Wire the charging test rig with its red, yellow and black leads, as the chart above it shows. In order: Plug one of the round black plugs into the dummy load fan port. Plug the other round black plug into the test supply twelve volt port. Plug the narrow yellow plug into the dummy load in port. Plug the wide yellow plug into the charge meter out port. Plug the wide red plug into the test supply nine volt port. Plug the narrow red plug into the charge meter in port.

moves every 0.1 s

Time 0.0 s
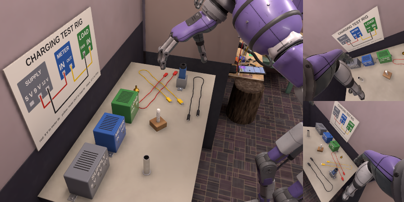C539 R563589517500600500401500489096t515488623i521606624m504606625r487607622e634590551 L523589406500600500599500511096t515512623i521394624m504394625r487393622e586571351

hold
Rm500498500
Ri498500500m500481499r500489501
Ri496500500m500456485r500458494
Ri495500500m502445462r502437467
Rm502459456r503450448
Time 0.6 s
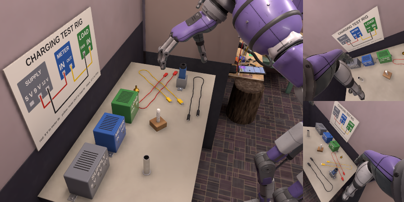C539 R563589517500600500401500489076t515488623i517605624m505552599r488550602e634590551 L523589406500600500599500511096t515512623i521394624m504394625r487393622e586571351

Ri498500500m502483469
Rr501496479
Rm500499494r500499493
Rm500500496r500500495
Rm500500497 B500501499
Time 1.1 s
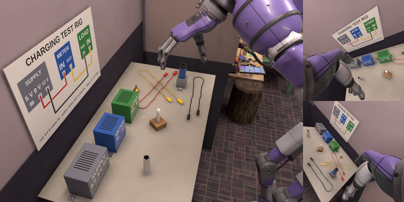C539 R563589517500600500401500489072t515488623i515605624m506544575r490540567e634590551 L523589406500600500599500511096t515512623i521394624m504394625r487393622e586571351

Rr500501498 B502504496
B503509493
B505514489
B507518486
B508522482
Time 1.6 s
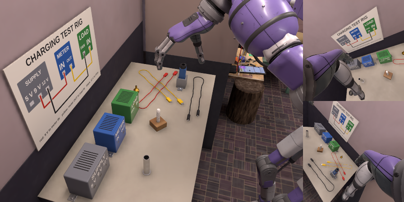C539 R565589514500600500400500493072t515488623i515605624m506544575r490540566e636590546 L521589405500600500600500507096t515512623i521394624m504394625r487393622e582571348

B509525480
B511528477
B512530475
B513533472
B514536470
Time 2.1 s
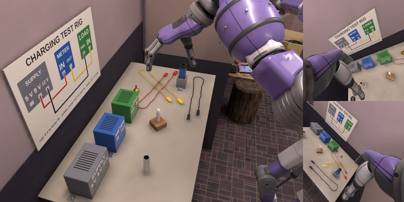C539 R568589506500600500400500503072t515488623i515605624m506544575r490540566e642590533 L514589402500600500600500497096t515512623i521394624m504394625r487393622e571571340

B514536470
B514537470
B515537470
B515537469
B514536470
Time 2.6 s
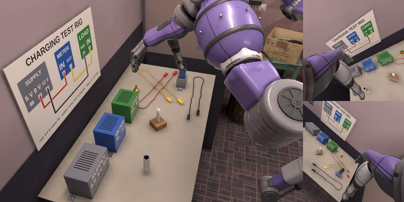C539 R571589496500600500401500514072t515488623i515605624m506544575r490540566e648590514 L505589399500600500599500486096t515512623i521394624m504394625r487393622e555571331

B514536471
B513534472
B512531474
B511528476
B510525479
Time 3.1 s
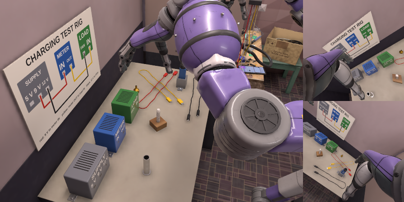C539 R573589488500600500403500524072t515488623i515605624m506544575r490540566e651590497 L498589397500600500597500476096t515512623i521394624m504394625r487393622e540571324

B508522483
B507518486
B505514489
B503509492
B502505496
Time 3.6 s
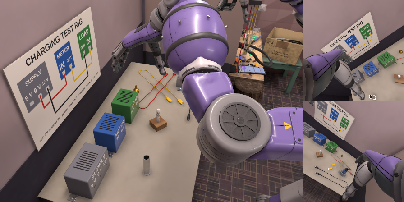C539 R573589483500600500404500528072t515488623i515605624m506544575r490540566e652590489 L494589396500600500596500472096t515512623i521394624m504394625r487393622e532571321

hold
hold
hold
hold
hold
R500503500 L500504500e499507502
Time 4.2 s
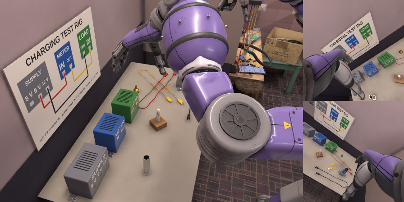C539 R573589484500600500404500528072t515488623i515605624m506544575r490540566e652590488 L494589397500600500596500472096t515512623i521394624m504394625r487393622e531571321

R499510500500500499500e497511500 L499512500500500499500e497522506
R499519500e494521501 L499521501e495537510
R499524501e494528501 L499525501e494543511
R500527500e494533500 L500528500499500500500e495545511
R500524500500500500500e494530500 L501524500e496539510
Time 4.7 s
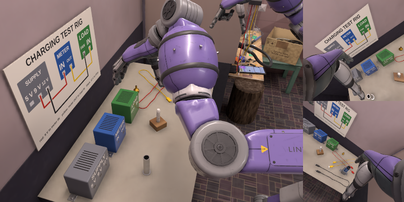C539 R573600484501600500404501528072t515488623i515605624m506544575r490540566e650602488 L494600396501600500596499472096t515512623i521394624m504394625r487393622e529590326

R500521500e495526500 L501520501e497534508
R501519500e496523501 L500518500e497530507
R501519500e497523501 L500518500e498530508
R500519500e497523500 L500517500500500501500e499531509
R500518500500500501500e497522500 L501517500e500530509
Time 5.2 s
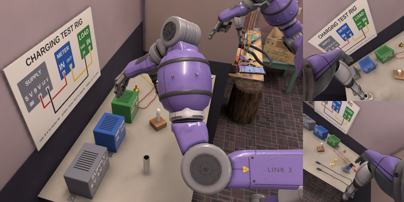C539 R573611484501600500404501528072t515488623i515605624m506544575r490540566e647615489 L494611397500600500596500472096t515512623i521394624m504394625r487393622e528607330

R500513500e498517502 L501512500e499526511
Re498508502 Le499516510
hold
hold
R500501499
